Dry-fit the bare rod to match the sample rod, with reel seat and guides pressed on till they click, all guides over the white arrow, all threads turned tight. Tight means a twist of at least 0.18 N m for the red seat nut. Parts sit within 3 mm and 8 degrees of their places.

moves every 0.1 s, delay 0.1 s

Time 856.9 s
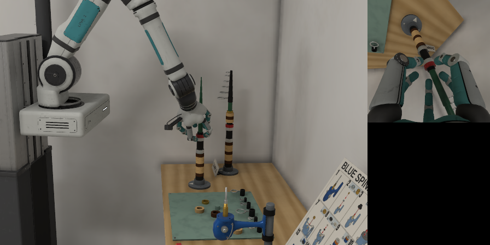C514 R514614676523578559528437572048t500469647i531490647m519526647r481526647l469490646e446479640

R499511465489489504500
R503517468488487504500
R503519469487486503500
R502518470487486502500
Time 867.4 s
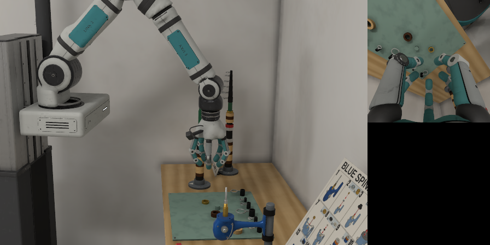C514 R524630634500600507514493599047t500468647i530490647m519526646r482526646l470490647e459489635

R507531461496503500500
R505534469
R502531482499501500500
R500524493
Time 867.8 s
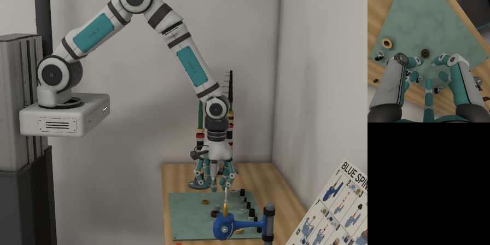C514 R528644617500600501518499598047t500468647i530490647m519526646r482526646l470490647e469499628

R499513498
hold
hold
hold
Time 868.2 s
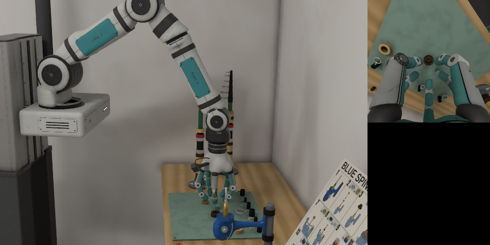C514 R528651615500600500518500598047t500468647i530490647m519526646r482526646l470490647e472504627

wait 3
R499499500
hold
hold
R499507500
R499515500
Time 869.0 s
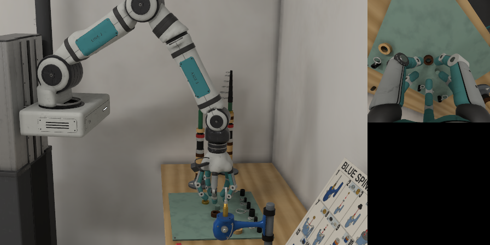C514 R528651616500600500518500598047t500468647i530490647m519526646r482526646l470490647e472504627

R500521500
R500523499t500502500i498500500m499499500r500499500l502501500
R499522499t500505500i495501500m497496500r502496500l506502500
R498517500t500508500i492502500m495494500r504493500l509503500
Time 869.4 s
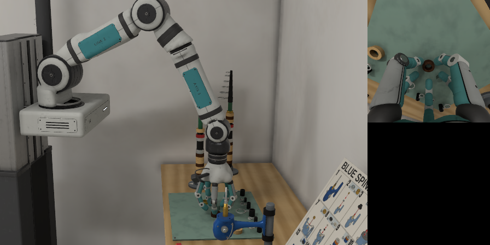C514 R528661616499600500518500598046t500469647i529490647m519525646r482525646l471490647e476510626

R499509500t500510500i490503500m494492500r506491500
Rt500505500i495502500m497496500r503496500l506502499
Rt500505500i495502500m497496500r503496500l505502500
R499497499t500502499i497501499m499498499r502498499l503501499
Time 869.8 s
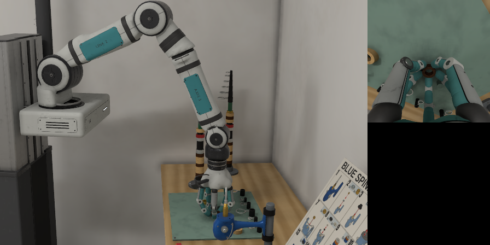C514 R528665616500600500518500598029t500478647i521493647m514519647r486519647l479493647e478513626

R499489499t500505498i494502497m496495497r504494497l506502497
R499478500
R499465501t500504498
R499456503
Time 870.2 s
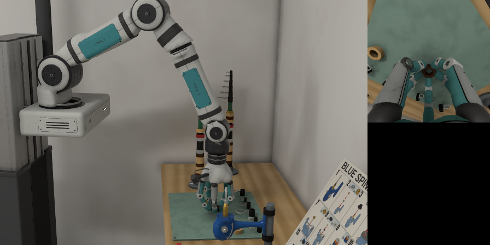C514 R528658616500600500518500598027t500479647i520493647m513518646r487518647l480493646e476510626

R498451506r504496497
R497450510
R497451516501499501500
R497453521501498501500
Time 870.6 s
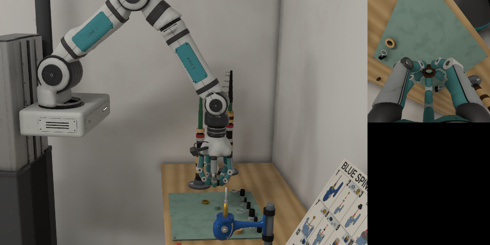C514 R528636619500600500518500598027t500479646i520493646m513518646r487518646l480493646e466496630

R495455524500498500500
R495457527500498500500
R494457528500498501500
R495457527500498501500
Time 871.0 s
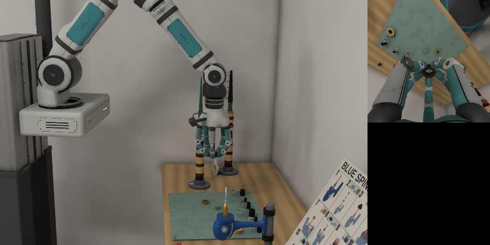C514 R526617631500600500515500599027t500479646i520493646m513518646r487518646l480493646e454485636

R495457527501498500500
R495457527501498500500
R494457527501497500500
R495457528
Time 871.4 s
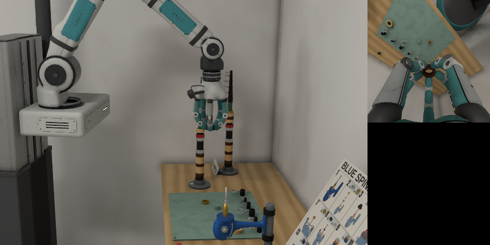C514 R524598644500600500512500599027t500479646i520493646m513518646r487518646l480493646e441477641

R495457528500498501500
R495457527500498501500
R495457527501498500500
R494457527501498500500
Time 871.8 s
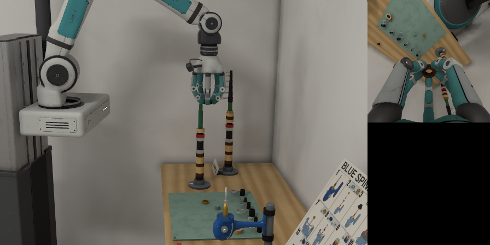C514 R522579656500600500508500600027t500479646i520493646m513518646r487518646l480493646e431473644

R493459529500498501500
R494463533500498501500
R494473537
R493482539501499500500
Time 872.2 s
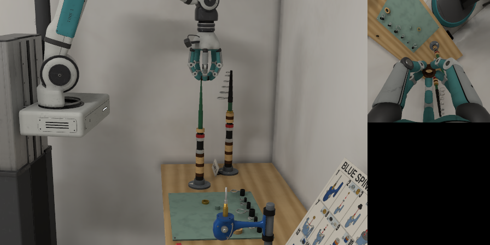C514 R520562671500600500505500600027t500479646i520493646m513518646r487518646l480493646e425471646

R493491534
R494498525
R497500512
hold
